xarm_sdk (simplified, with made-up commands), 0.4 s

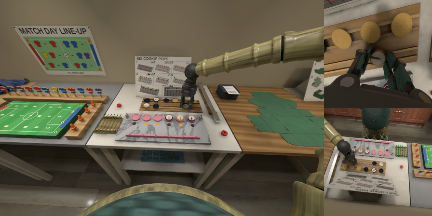R 715 -139 36, 0 0 -100, -50 -87 0, 43. Camera 135 3 502, 75 3 -66, 4 -100 0
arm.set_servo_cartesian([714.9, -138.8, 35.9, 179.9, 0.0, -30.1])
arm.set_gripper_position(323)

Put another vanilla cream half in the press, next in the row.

arm.set_servo_cartesian([705.9, -126.0, 59.5, 180.1, -0.2, -18.4])
arm.set_gripper_position(302)
